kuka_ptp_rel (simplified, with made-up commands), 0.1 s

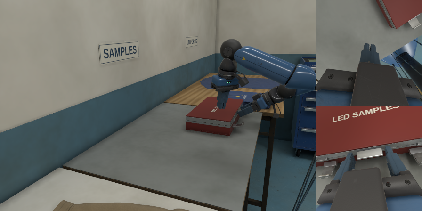R joints -28 -22 95 -51 -31 64, 440 -125 65, 84 -1 -55, -1 -100 0, 72. L joints -3 5 108 8 -104 -40, 486 166 173, 14 -14 -98, -71 -70 0, 2. Torso joints 798. Base. Camera 287 1129 457, 43 -86 -28, -90 -44 -3

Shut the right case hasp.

R: PTP_REL {A1 -0.42, A2 -0.63, A3 0.81, A4 -0.09, A5 -0.42, A6 0.24}
L: PTP_REL {A1 -0.01, A2 -0.03, A3 0.06, A4 0.00, A5 -0.02, A6 0.01}
L: GRIP(6.2)
